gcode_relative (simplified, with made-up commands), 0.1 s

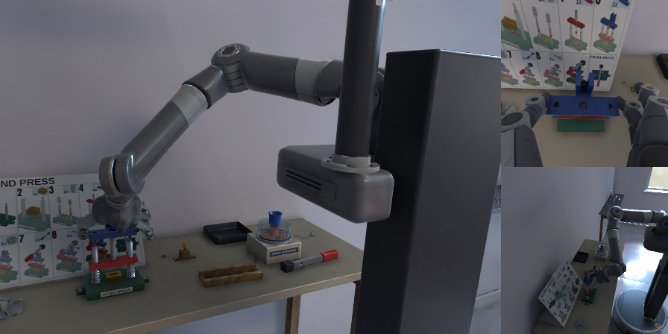R 498 454 163, 71 0 -70, 2 -100 1, 113, tips 0 -71 176, 30 95 176, 0 65 179, -30 95 176. Base. Camera -539 572 558, 88 -44 -20, -43 -90 5

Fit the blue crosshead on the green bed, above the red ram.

G91 G1 X-0.1 Y0.9 Z-6.9 A0.0 B0.0 C0.0 S98.4
